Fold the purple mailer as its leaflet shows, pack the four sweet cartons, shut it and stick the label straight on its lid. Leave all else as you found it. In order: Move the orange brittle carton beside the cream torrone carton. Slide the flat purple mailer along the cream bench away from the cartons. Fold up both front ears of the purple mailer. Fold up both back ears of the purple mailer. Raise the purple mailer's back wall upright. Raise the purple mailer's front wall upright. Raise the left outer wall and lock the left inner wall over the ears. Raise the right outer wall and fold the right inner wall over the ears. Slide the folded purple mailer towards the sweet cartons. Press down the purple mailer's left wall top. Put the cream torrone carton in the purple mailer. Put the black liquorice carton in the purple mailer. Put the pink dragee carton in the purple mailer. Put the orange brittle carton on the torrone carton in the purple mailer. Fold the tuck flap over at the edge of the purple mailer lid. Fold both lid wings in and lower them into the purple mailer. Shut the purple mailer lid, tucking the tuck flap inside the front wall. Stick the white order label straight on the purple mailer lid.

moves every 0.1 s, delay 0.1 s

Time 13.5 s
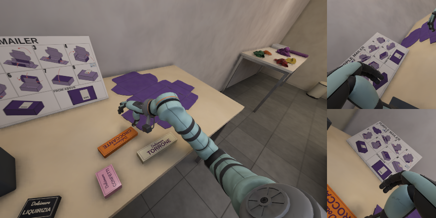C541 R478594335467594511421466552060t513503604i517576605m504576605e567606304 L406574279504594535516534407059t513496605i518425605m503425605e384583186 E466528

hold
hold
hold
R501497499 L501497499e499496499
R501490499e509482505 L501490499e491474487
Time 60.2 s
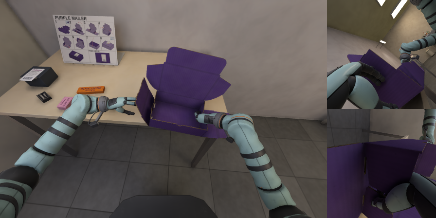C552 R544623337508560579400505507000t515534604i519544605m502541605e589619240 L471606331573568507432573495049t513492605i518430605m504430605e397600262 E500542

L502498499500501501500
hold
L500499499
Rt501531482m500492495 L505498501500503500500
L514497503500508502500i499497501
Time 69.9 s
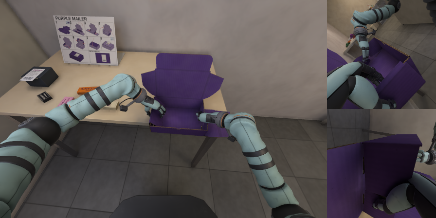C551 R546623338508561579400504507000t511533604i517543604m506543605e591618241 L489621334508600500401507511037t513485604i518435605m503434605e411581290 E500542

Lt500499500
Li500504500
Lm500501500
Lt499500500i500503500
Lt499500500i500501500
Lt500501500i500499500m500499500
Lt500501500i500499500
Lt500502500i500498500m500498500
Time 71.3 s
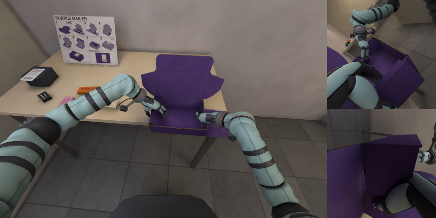C551 R547624338508563577400505507000t512534604i517543604m502542605e592618242 L489621334507600500401507511051t513491605i518428605m503427606e411581290 E500542

L500497497499497494500
L499495495499496489500i500501500
L499493495499497487500m500502499
L500492496499498487500i500502500
L501492498499499488500
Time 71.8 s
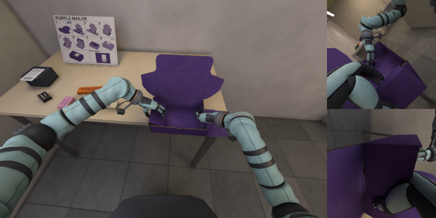C551 R547624338508563577400505507000t512534604i517543604m502542605e592618242 L489619332521598499402521506052t513492605i518427605m503427606e407585285 E500542

L502492499499500489500
L502495499499500493500t500501500i500501500
Lt500495500i500503500m500501500
Lt501491500i500505500m500502500
Li500504500
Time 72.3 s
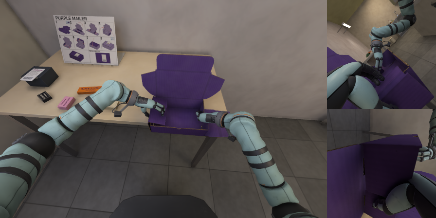C551 R547624338508563578400505507000t512534604i517543604m502542605e592618242 L490616331536593498407536504053t512494605i518429605m503429605e406589282 E500542

Lm500502500
Li500504500m500502500
Lt500494499m500503500
R502507501506500499500 Lm500502500
R502506500509500499500 Lt500496500i500502500
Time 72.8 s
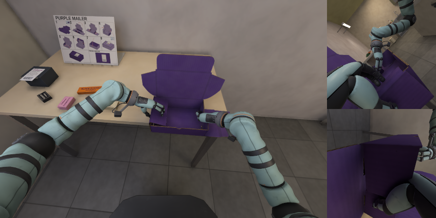C551 R547624338508563578400505507000t512534604i517543604m502542605e592618242 L490616331536593498407536504046t513490605i518432605m503431605e406589282 E500542

R502506500511500499500 Lt500498500i500501500
R502506499512500499500 Li499500500
R502506500510500499500e492507483 Lt500499500i500499500
Re493505489 Lm500499500
hold
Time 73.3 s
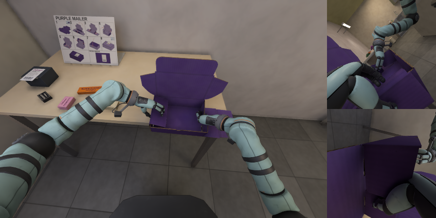C551 R547623337509554584400505507000t512534604i517543604m502542604e590620237 L490616332536593498407536504045t513490605i517433605m503432605e406589282 E500542

Lt500499500i500499500
hold
R503508503505499500500
R503507503503499500500t502517493i500491496m501495497 L501500501500500501500t501500500
R503506504499500500500t500499500i500499500m500499500 L502502501500501503500
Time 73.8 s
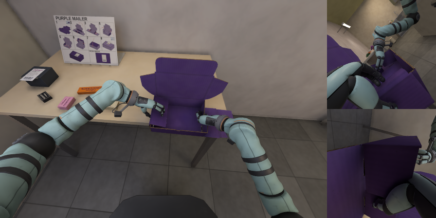C551 R547623337509553584400505507000t512534604i517543604m502542604e590620237 L490616332536593498407536504047t513490605i518432605m503431605e406589282 E500542

R503504505497501501500i500501500m500501500 L502503502500501504500
R503502504496501501500t500499500i500502500m500502500 L501503502500500504500t500499500
R503501502497501500500t501500500i500503500m500503500 L501503500500500504500
Rt501499500i500503500m500503500 L500502499501501504500
R501499498t501492500i500510501m500511500 L500501499501501503500
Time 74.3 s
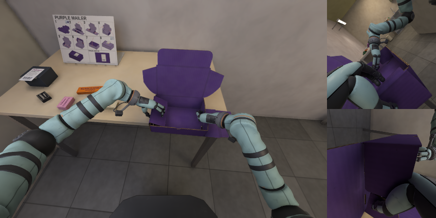C552 R547623337510561578401505509002t512530604i517545604m502545605e591618239 L490618331530595498405530505047t513491605i518431605m503430605e406587282 E500542

R501498499t501490499
R501497500503500500500t501491499m501508500
R502494499504500500500t500493499 L500500499
R501493496506500500500t500496500e497503492
R500493492507500499500t500500501e495505488
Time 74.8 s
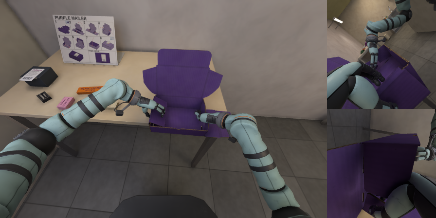C552 R547622337510559580401505509022t513521604i517555605m503555605e591618239 L490618331528596499404528506047t513490605i518431605m503430605e407587283 E500542

R499493490507500499500t500503501e496504486
R499494489507500499500e497503485
R499496492506500500500t500503500e497502488
R499498496e498501495
hold
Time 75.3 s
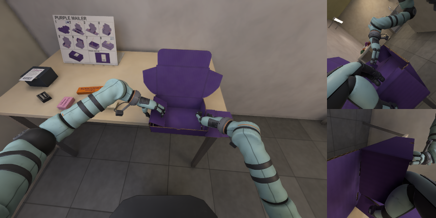C552 R547619333511549587401505510021t513522605i517555605m503556605e589621231 L490618331528596499404528506047t513490605i518431605m503430605e406587283 E500542

hold
hold
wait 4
R500502503500499499500m500501500
R499504506t500508498i500495499m500498500
R499504507t500502500i501498500m500499500
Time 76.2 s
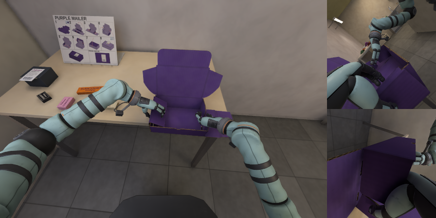C552 R547620334510548587401505509020t513523604i517555605m503556605e589620231 L490618332528596499404528506047t513490605i518431605m503430605e407587283 E500542

R500504507501500500500t500505499i500497499
R501504507t501514495i500491497m501496498
R501504507t503525490i499485494m501492497
hold
Rt501512495i500491497
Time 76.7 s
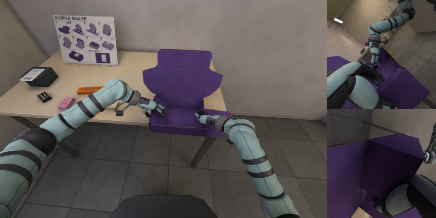C551 R547622338510548587401505509001t514535601i517547603m504551603e589620235 L490618332528596499404528506047t513490605i518431605m503430605e407587283 E500542

R501501501t500503499i500496499m500500501
Rt499500501i500498500m500502502
Rt499501500i500496499
Rt501511495i500490496m500498499
R501501501501499500500t502520489i499486493m500494497
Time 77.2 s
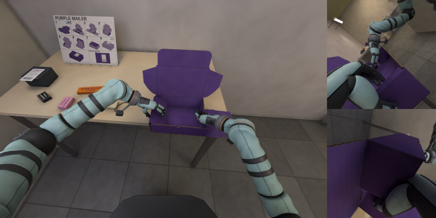C551 R547622338510549587401505509001t514535602i518547603m504550604e589620235 L490618332528596499404528506047t513490605i518431605m503430605e407587283 E500542

R501503499498499501500
R500504497494499501500t502521489i499484493m500494498
R500505496492499500500e501499506
R500505496492499501500t504521489i501483492
hold
